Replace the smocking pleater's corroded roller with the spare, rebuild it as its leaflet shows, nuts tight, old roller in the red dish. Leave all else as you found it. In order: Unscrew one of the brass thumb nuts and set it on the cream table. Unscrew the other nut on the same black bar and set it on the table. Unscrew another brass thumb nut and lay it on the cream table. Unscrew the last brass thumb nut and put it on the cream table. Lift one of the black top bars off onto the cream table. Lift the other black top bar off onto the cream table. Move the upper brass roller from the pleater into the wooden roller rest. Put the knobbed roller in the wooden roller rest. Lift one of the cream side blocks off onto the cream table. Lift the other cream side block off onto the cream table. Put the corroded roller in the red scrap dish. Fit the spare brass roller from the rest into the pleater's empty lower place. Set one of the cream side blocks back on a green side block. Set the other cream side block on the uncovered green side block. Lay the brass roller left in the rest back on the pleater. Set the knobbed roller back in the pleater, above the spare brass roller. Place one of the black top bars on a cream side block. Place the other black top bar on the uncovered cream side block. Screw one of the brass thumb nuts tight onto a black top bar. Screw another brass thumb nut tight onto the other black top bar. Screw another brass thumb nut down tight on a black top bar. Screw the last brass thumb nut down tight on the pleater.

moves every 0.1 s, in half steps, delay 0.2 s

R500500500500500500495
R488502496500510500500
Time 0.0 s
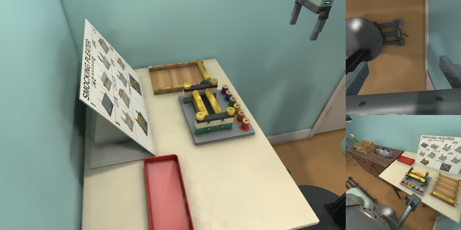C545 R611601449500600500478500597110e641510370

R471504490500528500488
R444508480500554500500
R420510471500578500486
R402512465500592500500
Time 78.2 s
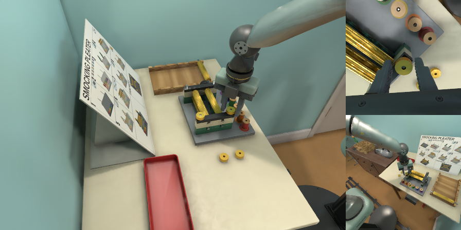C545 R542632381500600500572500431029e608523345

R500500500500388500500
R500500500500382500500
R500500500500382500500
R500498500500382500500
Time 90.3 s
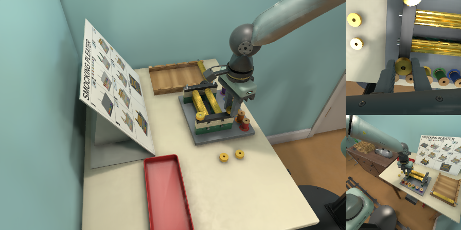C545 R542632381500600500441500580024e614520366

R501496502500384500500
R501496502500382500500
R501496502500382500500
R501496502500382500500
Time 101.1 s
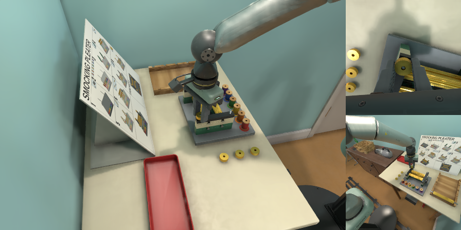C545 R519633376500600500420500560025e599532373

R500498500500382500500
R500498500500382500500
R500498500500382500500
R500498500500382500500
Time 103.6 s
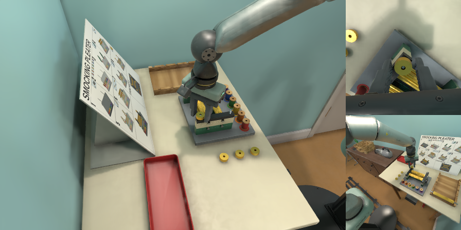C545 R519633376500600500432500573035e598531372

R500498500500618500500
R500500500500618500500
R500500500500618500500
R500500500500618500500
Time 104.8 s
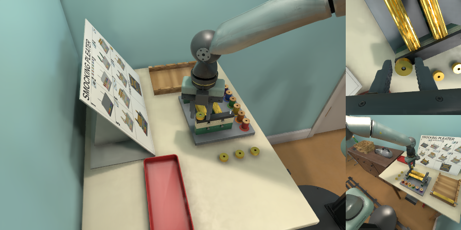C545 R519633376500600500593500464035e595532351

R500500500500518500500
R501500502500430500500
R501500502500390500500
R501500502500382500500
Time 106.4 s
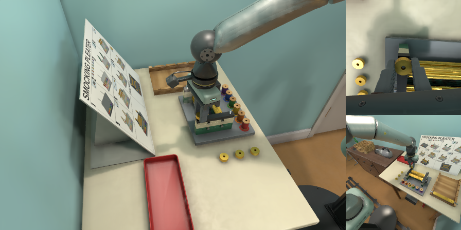C545 R519633376500600500444500583024e598531371

R500500500500382500500
R500500500500382500500
R500500500500382500500
R500500500500382500500
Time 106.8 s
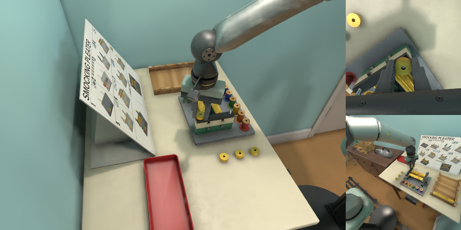C545 R519633376500600500400500507023e599532378

R500500500500382500500e504514542
R500500500500382500500
R500500500500384500500
R500500500500392500500
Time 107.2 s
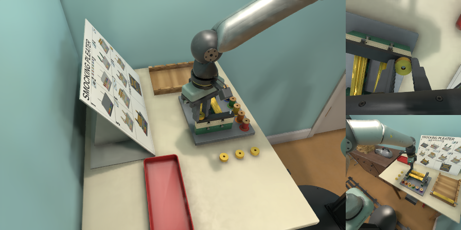C545 R519633376500600500441500420023e600535386

R500500500499432498500
R500500500499476498500
R500500500500496500500
hold
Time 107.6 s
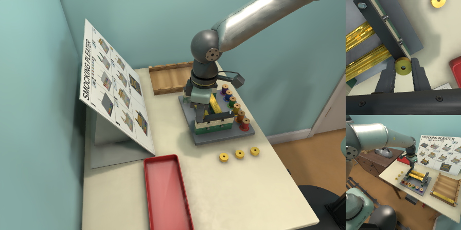C545 R519632376500600500478500402023e600537390

R500500500500508500512
R500500500500550500500
R500500500500594500500
R500500500500614500500
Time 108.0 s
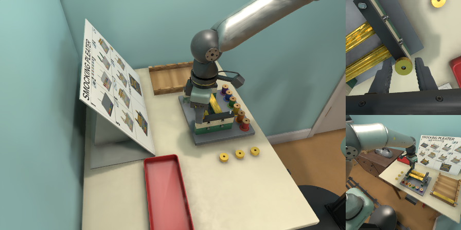C545 R519633376500600500454500411035e600537389

R500500500500618500500
R502500499500618500500
R499500498500618500500
R500500500500618500500
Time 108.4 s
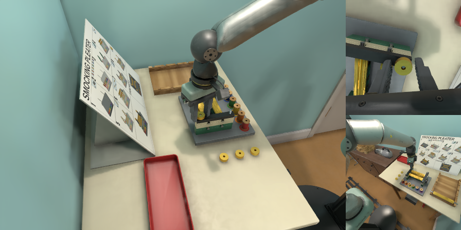C545 R519633376500600500405500470035e600533381

R500500500500618500500
R500500500500618500500
R500500500500618500500
R500500500500618500500
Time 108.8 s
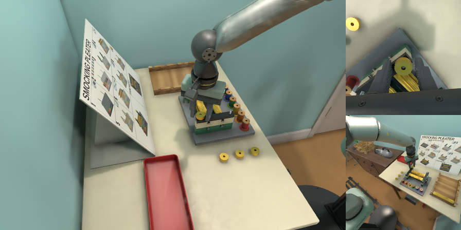C545 R519633376500600500424500565035e599532374

R500500500500616500500
R500500500499616498500
R500500500499618498500
R500500500500618500500
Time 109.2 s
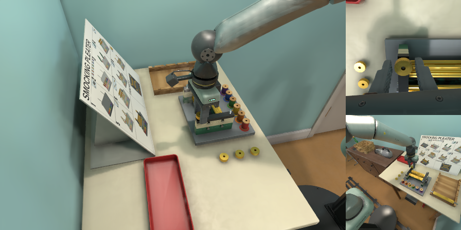C545 R519633376500600500503500600035e598531366

R500500500500618500500
R500500500500618500500
R500500500500618500500e495502475
R500500500500618500500
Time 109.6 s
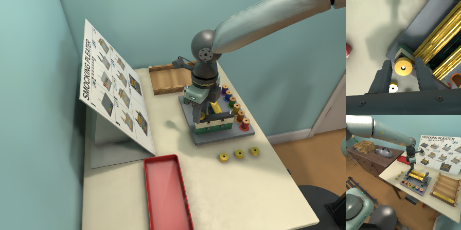C545 R519633376500600500573500568035e597531359

R500500500500618500500
R499500498500616500500
R500500500500618500500
R501500502500618500500
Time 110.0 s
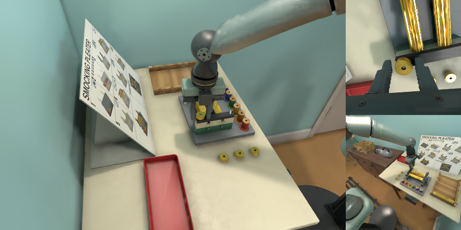C545 R519632375500600500597500475035e596532353

R500500500500600500465
R500500500500518500500
R500502500500430500500
R501500502500390500500
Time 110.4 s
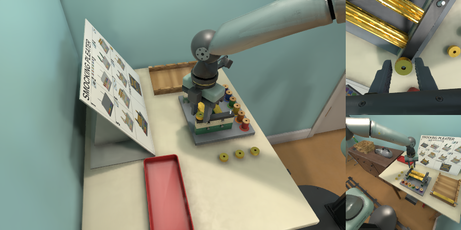C545 R519633375500600500575500434035e595533348

R500498500500382500500
R500498500500382500500
R500498500500382500500
R500498500500382500500
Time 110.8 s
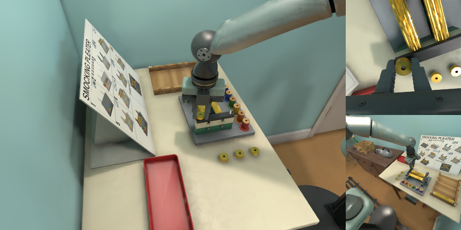C545 R519633376500600500599500514023e596531355

R500498500500382500500
R500498500500382500500
R500498500500382500500
R500498500500382500500
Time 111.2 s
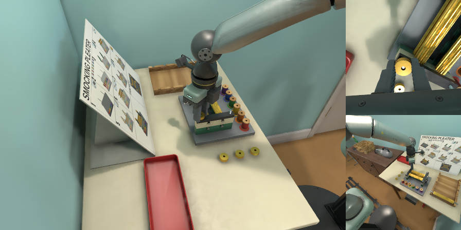C545 R519633376500600500550500586023e597531362

R500498500500382500500
R500498500500382500500
R500498500500382500500
R500498500500382500500
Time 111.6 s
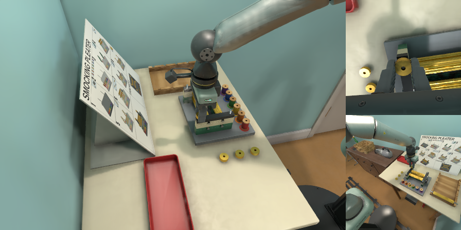C545 R519633376500600500464500593023e598531369

R500498500500382500500
R500498500500382500500e505506539
R500498500500382500500
R500498500500384500500
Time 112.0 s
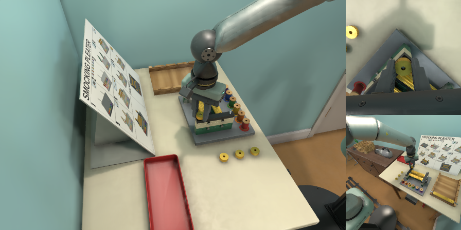C545 R519633376500600500402500519023e599532376

R500498500500384500500
R500498500500382500500
R500498500500382500500
R500498500500382500500
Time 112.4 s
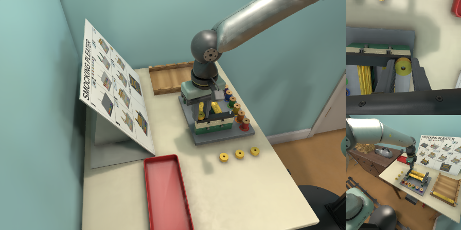C545 R519632376500600500417500444023e600534384

R500498500500390500500
R500498500500432500500
R500498500500476500500
hold
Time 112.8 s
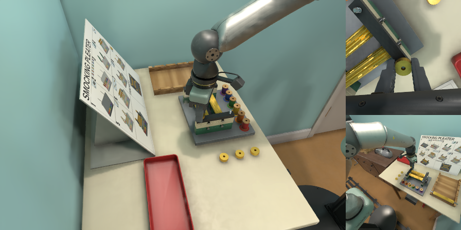C545 R519632376500600500478500403023e600537390

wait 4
R500496500
hold
hold
R500496500500550500512
R500498500500600500500
R500500500500616500500
